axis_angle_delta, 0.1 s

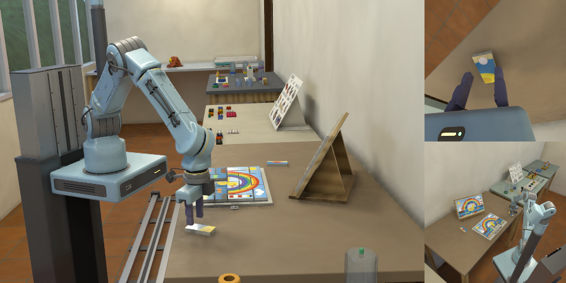R 576 -276 40, 0 0 -100, 0 100 0, 41. Base. Camera 1148 -1311 532, -44 86 -25, 90 44 -4

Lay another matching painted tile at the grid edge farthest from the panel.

position: 0.0 0.1 -0.2; rotation: -0.91 -0.38 0.19 0.2
base: 0.0 0.0 0.0
